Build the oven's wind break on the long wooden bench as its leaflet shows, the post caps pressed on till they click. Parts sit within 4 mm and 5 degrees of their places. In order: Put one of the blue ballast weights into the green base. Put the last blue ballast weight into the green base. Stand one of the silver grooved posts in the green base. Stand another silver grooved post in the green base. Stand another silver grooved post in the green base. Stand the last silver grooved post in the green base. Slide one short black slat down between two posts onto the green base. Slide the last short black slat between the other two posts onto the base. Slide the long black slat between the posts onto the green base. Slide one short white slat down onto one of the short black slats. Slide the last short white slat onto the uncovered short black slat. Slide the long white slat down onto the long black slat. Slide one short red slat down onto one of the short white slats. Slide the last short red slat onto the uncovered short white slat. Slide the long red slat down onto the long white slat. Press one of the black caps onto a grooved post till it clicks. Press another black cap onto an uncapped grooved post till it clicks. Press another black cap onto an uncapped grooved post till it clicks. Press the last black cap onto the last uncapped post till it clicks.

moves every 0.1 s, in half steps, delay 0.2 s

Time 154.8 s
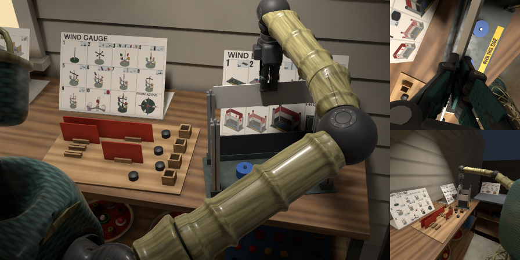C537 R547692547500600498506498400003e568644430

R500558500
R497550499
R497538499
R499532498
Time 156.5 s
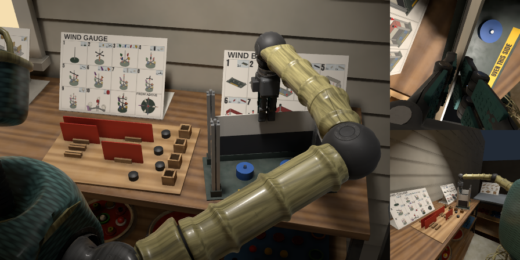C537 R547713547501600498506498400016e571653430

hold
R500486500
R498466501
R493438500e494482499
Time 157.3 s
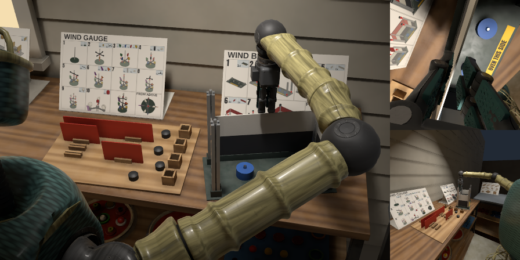C537 R545699547500600498505498400026e569646431

R405434498500506500500
R401438499500506500500
R400446497500508500500
R393462499500508500500
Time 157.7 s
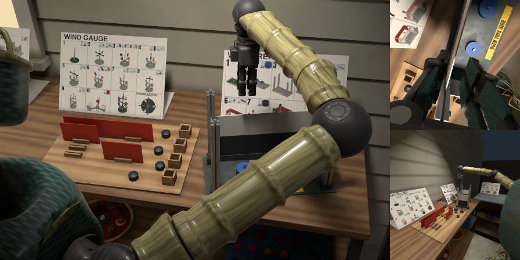C537 R523682547500600498501498400026e563637435

R387482500e468478535
R389506499500504500500e471488539
R391526498501506502500
R398544498501506502500
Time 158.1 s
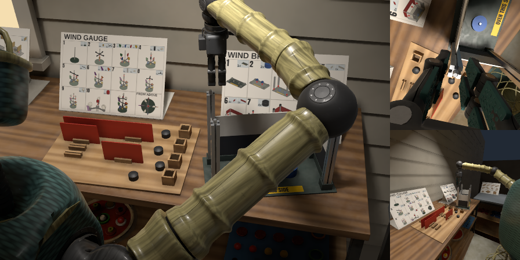C537 R503677547501600499497499400026e556631442

R403558499499506503500
R406568500499506503500
R409570501501506502500
R408570499500506500500
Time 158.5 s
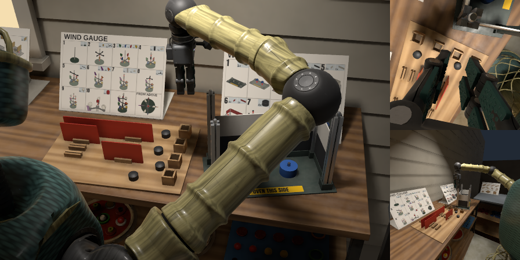C537 R481687547501600498492499400026e551631450

R408570499500506500500
R408570499501506502500
R410568498501506502500
R411568499501506502500e457520555
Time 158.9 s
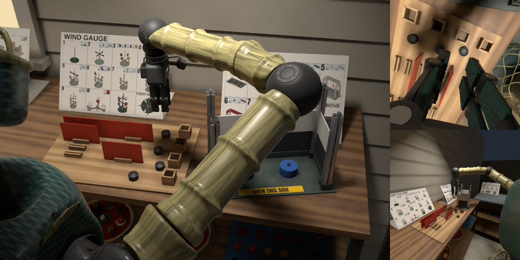C537 R462703546501600499487499401026e543633461

R411568499501506502500e456524556
R415568499500506500500
R430562499500504500500
R454548499501502502500
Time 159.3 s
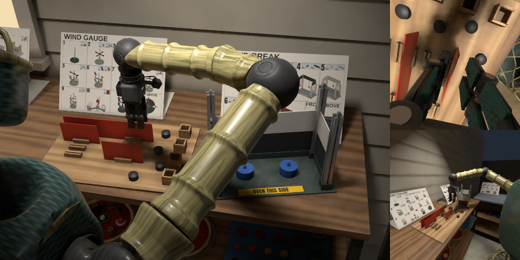C537 R440719546501600499482499402026e533638473

R480534499
R497518499
hold
hold
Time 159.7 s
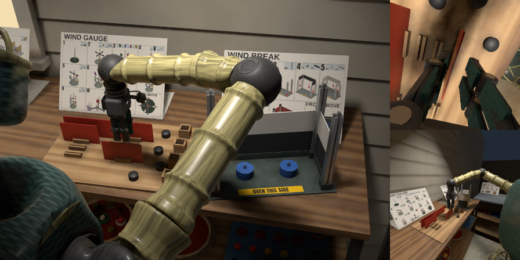C537 R434727546500600499481499402026e529641478

hold
R500510500500500500495
R500524500
R500538500
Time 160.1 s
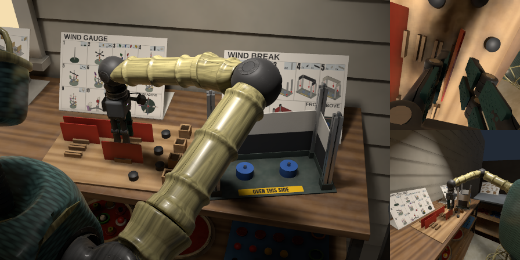C537 R434728546500600499481499402026e529641478

R500544500
R500540500
R500530500
R499516498
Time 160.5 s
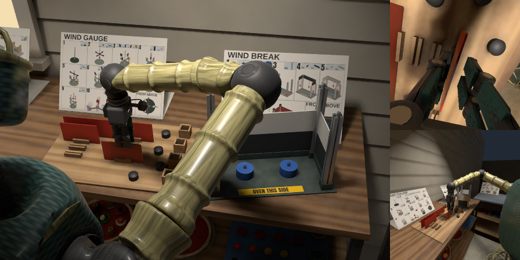C537 R434736546500600499481499402021e529645480

hold
hold
R498498501500500500479
hold
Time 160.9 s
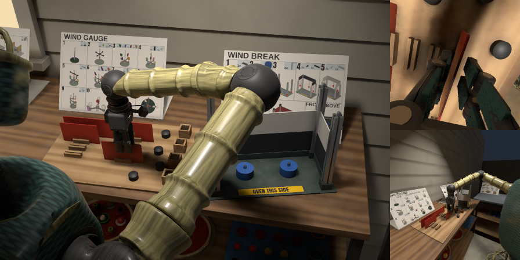C537 R434739546500600499481499402021e529646480

R500500500
hold
hold
hold
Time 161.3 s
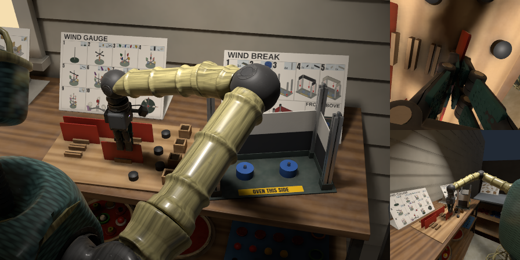C537 R434739546500600499481499402002e529646480

R500488500
R502470499
R506440498
R512418497502502499500
R536410496500510500500
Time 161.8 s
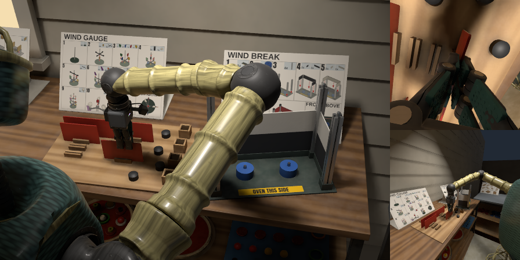C537 R435732546500600499481499402002e530643479

R560416493500520500500
R575422491500524500500
R582424489500524500500
R583424491499524498500
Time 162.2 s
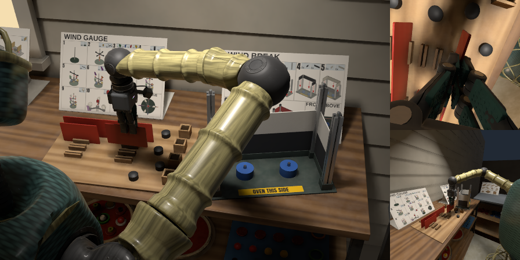C537 R444716545500600500472500404002e536634468

R584424492497524499500
R583424491500524500500e539480440
R584424490500524500500
R584424490499524498500
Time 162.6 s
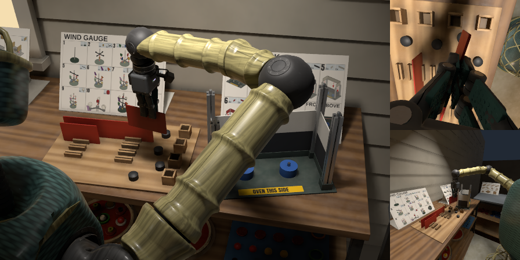C537 R462700543500600499455499410002e545628454

R583426491499524498500
R584424492499522498500
R583424491500522500500
R583426491500524500500
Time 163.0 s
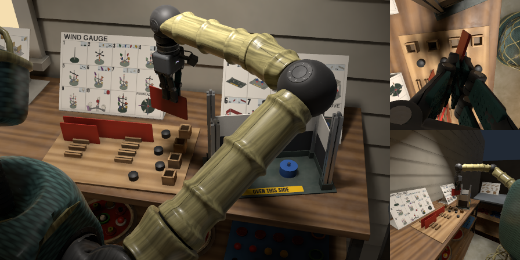C537 R480684541500600499440499420002e551623442

R583428491499524498500
R590434491499524498500
R596444489499526498500
R604462486500526500500
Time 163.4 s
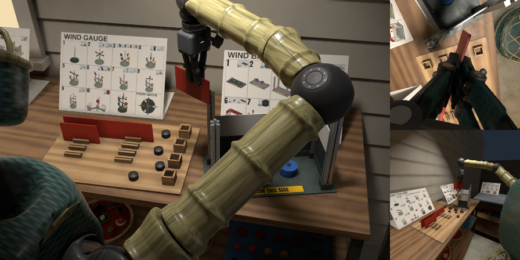C537 R501667538500600499426499433002e555620431

R608476488502524499500
R610492489499524498500
R610500489499524498500e526522466
R610504489499524498500
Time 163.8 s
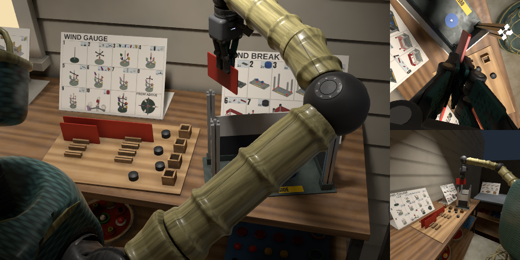C537 R521661536499600499416499446002e560621422

R614506487501524497500
R611504486501524497500
R609502487500524500500
R609504487500522500500
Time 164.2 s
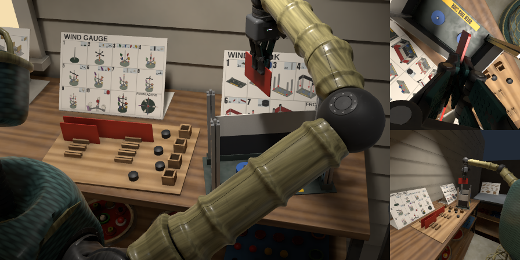C537 R545662533500600499407499462002e565625415

R610506489501522497500
R612504488501524497500
R608502488499524498500
R599506490499522498500
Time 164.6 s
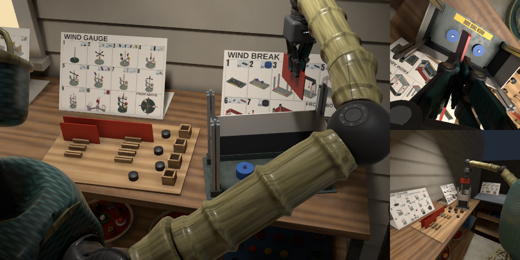C537 R569663530499600499402499479002e568628412

R581510492501518497500
R550518496501512497500
R521522498
R503516501
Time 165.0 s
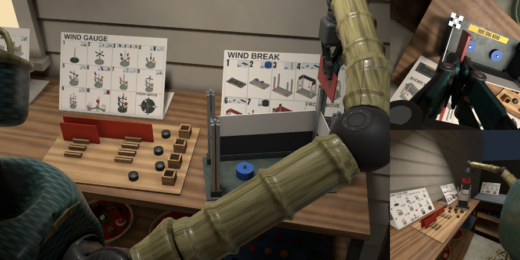C537 R589664527499600499400499494002e569631411

hold
hold
hold
hold
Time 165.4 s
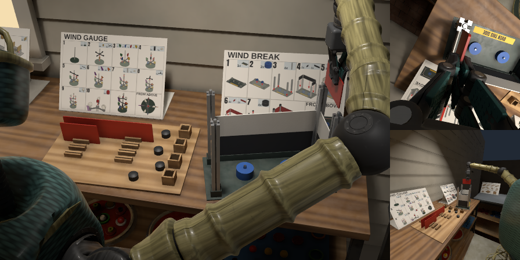C537 R590667527500600499400500495002e569632411

hold
R498500501
R498504501
R498508501
R497510499
R497510499
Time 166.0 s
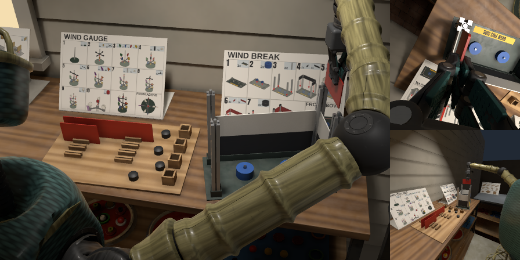C537 R590668527500600499400500495002e570632411

R497508499
R497508499
R498510501
R498510501
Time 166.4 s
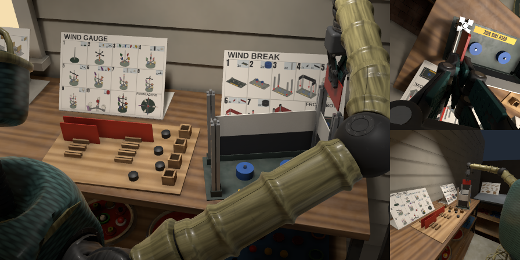C537 R590670527500600499400500495002e570633410

R498508501
R497506499
hold
hold
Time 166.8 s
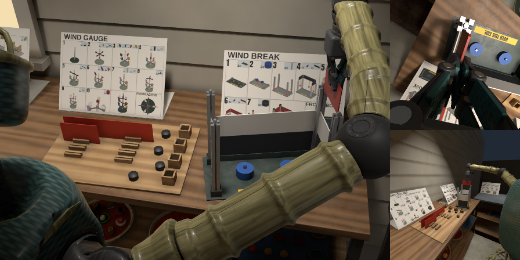C537 R590673527500600499400500495002e571634410

hold
R500510500
R500524500
R499544498e513524494
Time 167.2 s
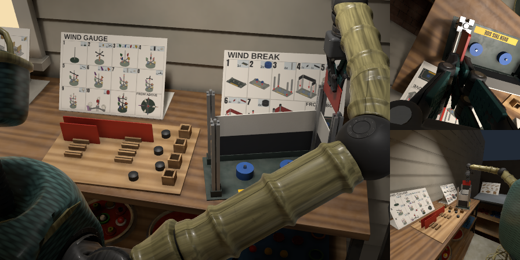C537 R590674527500600499400500494002e571634410

R497554499
R499550498
R500536500
R497530499
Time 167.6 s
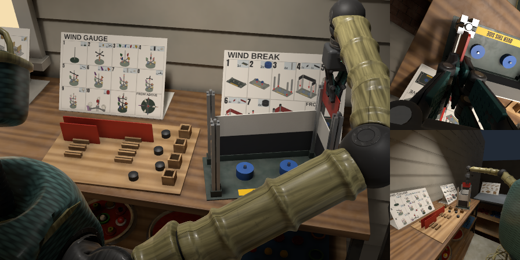C537 R590684527500600499400500495002e573639409

R497528499
R498526501
R498522501
hold
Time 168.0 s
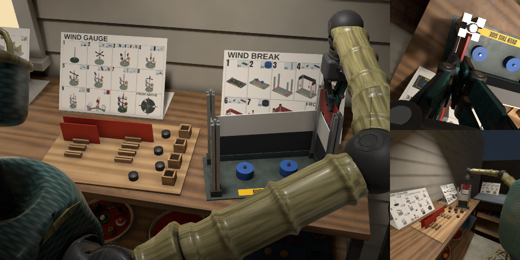C537 R590692527500600499400500495002e574641408

R499502498
hold
hold
R498498501500500500510
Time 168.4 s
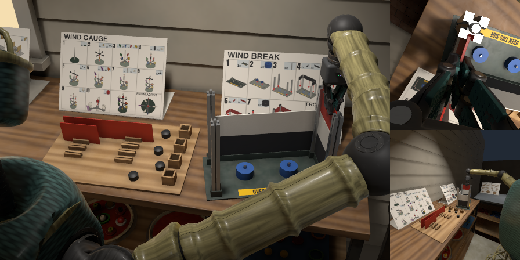C537 R590693527500600499400500494002e575642408

hold
hold
hold
hold
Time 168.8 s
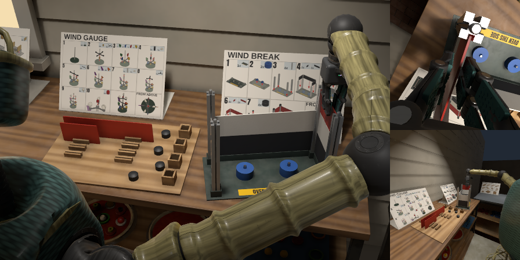C537 R590693527500600499400500494016e575642408

hold
R497486499
R497468499
R494442502
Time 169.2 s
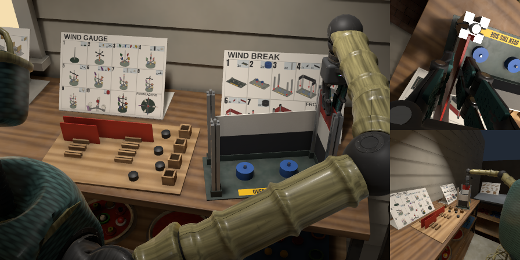C537 R590692527500600499400500494016e574641408

R485426503500498500510
R453436512500492500500
R418458518500484500500
R398482524500480500500
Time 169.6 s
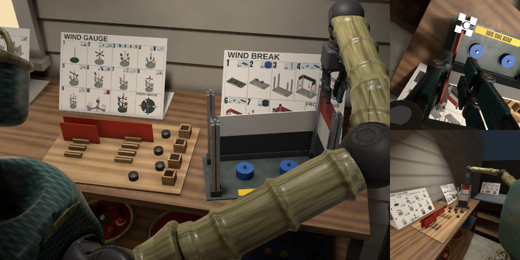C537 R586679528499600499400499492026e572636410

R394498525500480500500
R391504524500480500500
R391504524500480500500
R390502525500480500500e486492533
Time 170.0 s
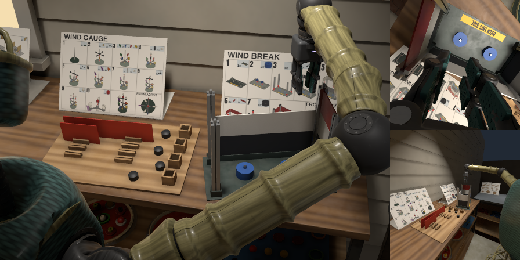C537 R564677533500600499403500477026e569632414

R390504525500482500500
R392506526499482503500
R392504526499480503500
R390504525500478500500
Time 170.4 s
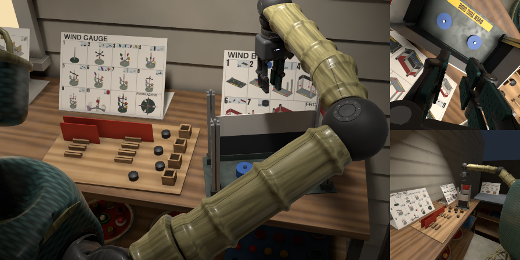C537 R538678539500600499407500462026e565630421

R390502525500478500500
R391502524501480502500
R392500526501482502500
R394498525501482502500
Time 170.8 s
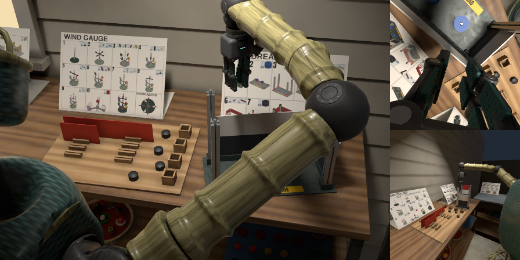C537 R517679544501600499414500449026e559626431

R391498524498482501500e463492556
R393508523498482501500
R394520525500480500500
R398532524501478502500
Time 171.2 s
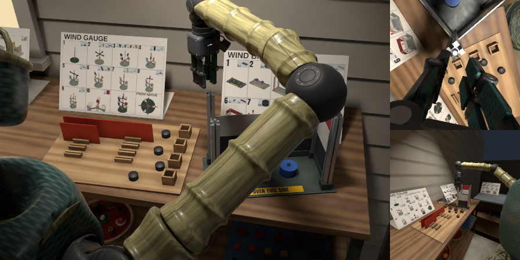C537 R492680550500600499422499437026e550624444

R398538524501478502500
R402544522501480502500
R402546522500480500500
R402546522500480500500
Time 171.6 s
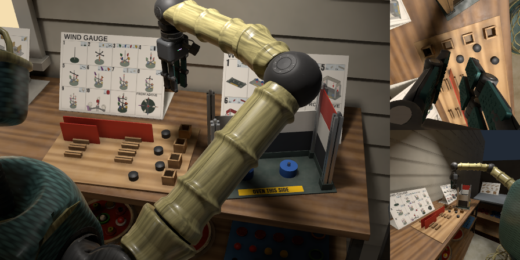C537 R473687555500600499432499427026e541625456

R400544523501480502500
R400544523501480502500
R402544522501480502500
R402544522500480500500
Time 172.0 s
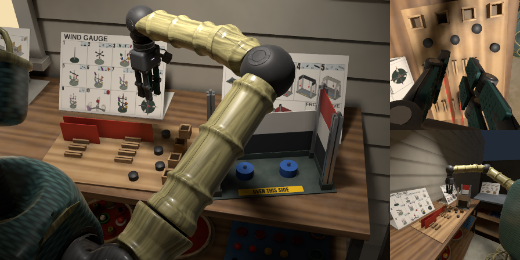C537 R449698560500600499445499416026e530628470

R402546522500480500500
R402546522503480501500
R402546522503482501500
R402544522501482502500
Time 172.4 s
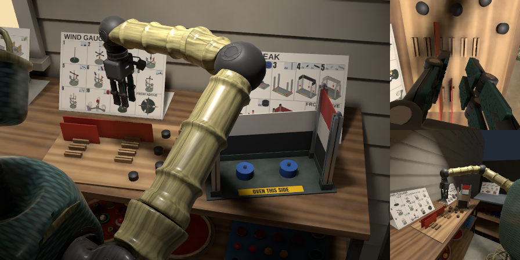C537 R430707565501600499457499410026e516633482

R400544523500480500500
R401546525500480500500
R403544521501480502500
R414542519501482502500
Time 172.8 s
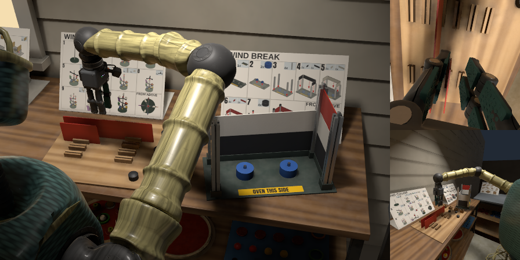C537 R407718571501600498472499404026e500639494

R429540516503484501500
R456536510
R482528505
R498516501
